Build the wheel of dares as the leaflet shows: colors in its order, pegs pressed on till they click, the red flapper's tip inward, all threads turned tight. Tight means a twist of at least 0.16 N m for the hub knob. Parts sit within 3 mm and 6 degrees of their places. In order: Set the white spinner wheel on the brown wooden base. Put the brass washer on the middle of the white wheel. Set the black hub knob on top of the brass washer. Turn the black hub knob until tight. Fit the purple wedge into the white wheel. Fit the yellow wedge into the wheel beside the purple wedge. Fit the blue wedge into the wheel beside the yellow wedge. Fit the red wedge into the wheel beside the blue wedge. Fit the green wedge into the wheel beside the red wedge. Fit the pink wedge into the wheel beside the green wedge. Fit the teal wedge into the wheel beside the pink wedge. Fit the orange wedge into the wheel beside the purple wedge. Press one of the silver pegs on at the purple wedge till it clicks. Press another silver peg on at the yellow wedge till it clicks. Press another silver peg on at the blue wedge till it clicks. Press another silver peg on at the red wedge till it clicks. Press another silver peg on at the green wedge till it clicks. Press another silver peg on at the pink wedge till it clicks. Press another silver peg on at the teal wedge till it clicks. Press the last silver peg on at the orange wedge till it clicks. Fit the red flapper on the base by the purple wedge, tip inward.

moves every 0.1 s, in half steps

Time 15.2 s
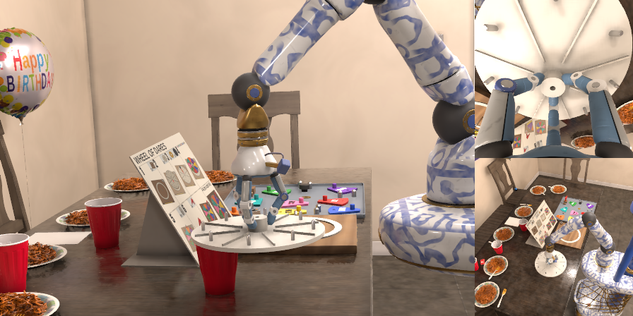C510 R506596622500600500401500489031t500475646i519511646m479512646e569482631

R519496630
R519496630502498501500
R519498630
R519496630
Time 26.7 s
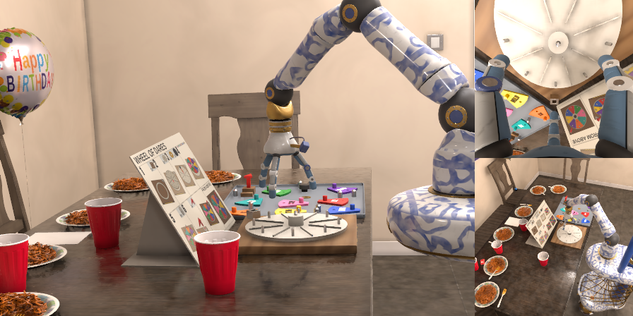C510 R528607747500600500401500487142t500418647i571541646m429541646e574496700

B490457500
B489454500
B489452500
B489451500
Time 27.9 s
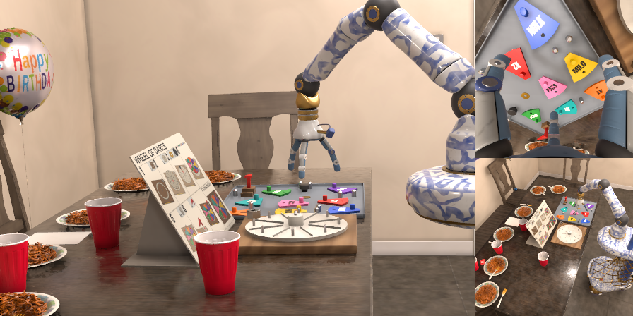C510 R553607810500600500401500487142t500418647i571541646m429541646e598496761

B488449500
B488449501
B489452500
B490454500
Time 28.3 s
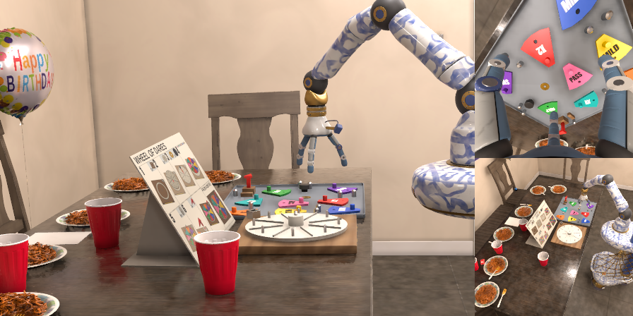C510 R561607830500600500401500486142t500418647i571541646m429541646e606496781

B490456500
B490458500
B491462500
B492465500
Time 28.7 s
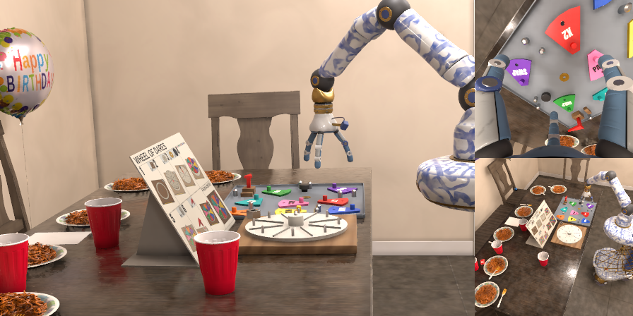C510 R568607847500600500401500486142t500418647i571541646m429541646e613496798

B493468500
B494471500
B494475500
B495479500
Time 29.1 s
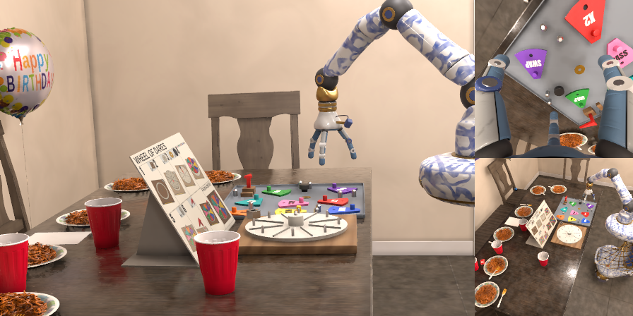C510 R572607859500600500401500486142t500418647i571541646m429541646e618496810

B496483500
B497487500
B498491500
B499495500
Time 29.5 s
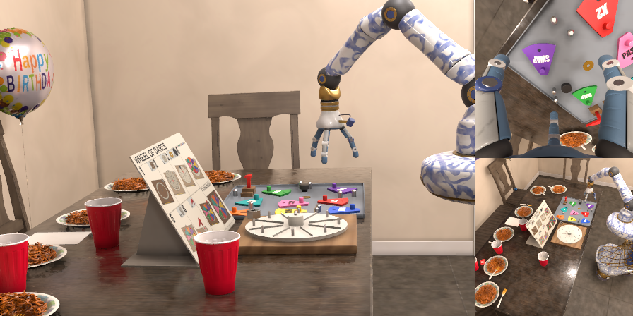C510 R575607865500600500401500486142t500418647i571541646m429541646e620496816

hold
hold
hold
hold
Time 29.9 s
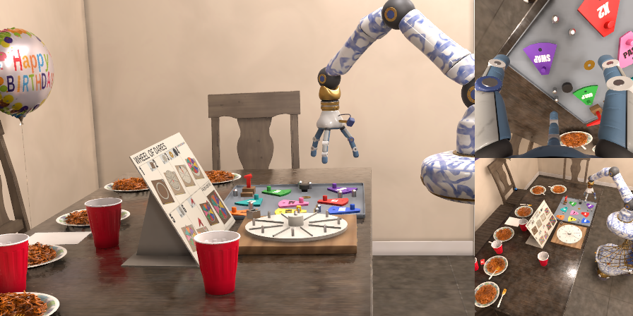C510 R575607865500600500401500486142t500418647i571541646m429541646e620496816

R482500487t500506500i495497500m506497500
R460500473t500511500i490494500m510494500
R441508460t500512500i490494500m511494500
R434518452500502500500t500509500i491494500m510494500
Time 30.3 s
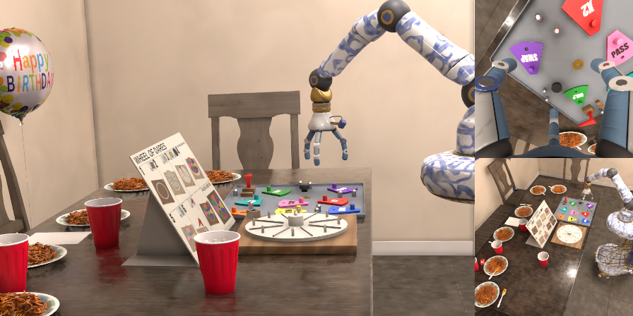C510 R566608859500600500401500487123t500430647i560535647m440535646e617498814

R436544453t500506500i490494500m510494500
R443564461t500505500i490494500m511494500
R456570471t500505500i490494500m510494500
R467562476t500507500i490494500m510494500
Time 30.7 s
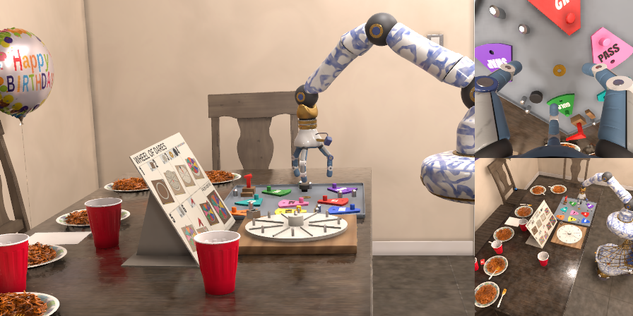C510 R555619852501600500401501487102t500437647i550529647m451529646e607507812

R481550485t500508500i490494500m510494500
R490538493t500509500i490494498m510494497
R495520497t500509500i490494494m510494493
R498506499t500509500i490494490m510494489
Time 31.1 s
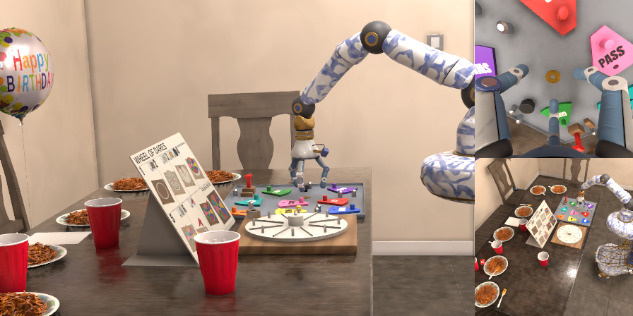C510 R552627850500600500401500487071t500449647i535520643m466520642e603513813

Rt500508499i489494488m511494489
Rt500510495i490495492m510494493
Rt500512491i495497496m503498497
Rt500512488m503498499
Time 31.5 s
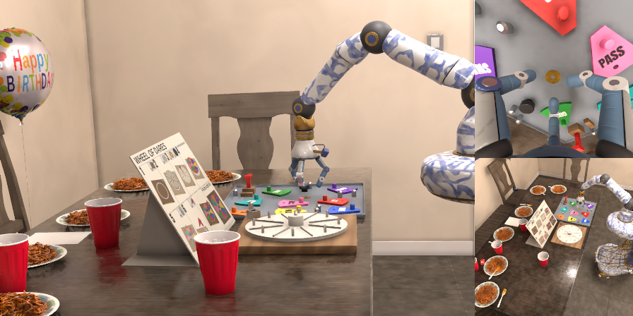C510 R552627850500600500401500487047t500463640i525515633m475514633e603513813

Rt500512490i497498499
Rt500509495m502499500
Rt500504501i493496497m506496497
Rt500494504i499500500m501499500
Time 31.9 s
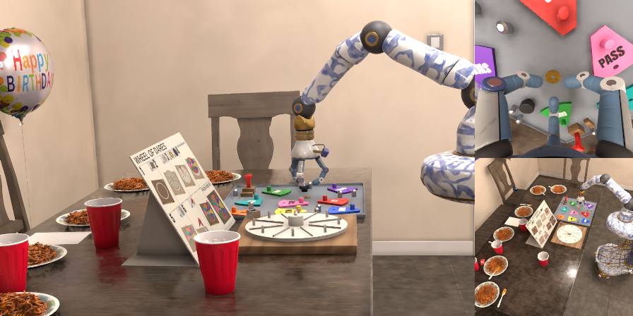C510 R552627850500600500401500487034t500472635i521512631m479512632e603513813

Rt500498499
Rt500503497
hold
hold
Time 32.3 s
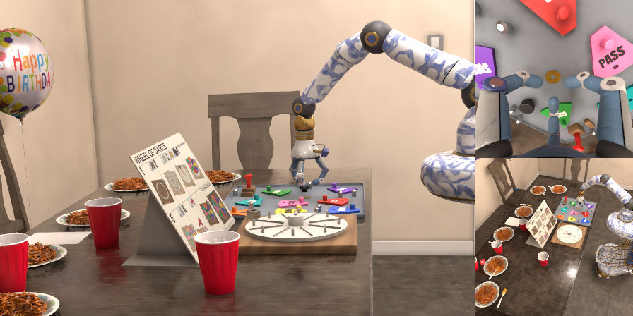C510 R552627850500600500401500487036t500473633i522513632m478512633e603513813

hold
hold
R500518504
R499534506
R498536504
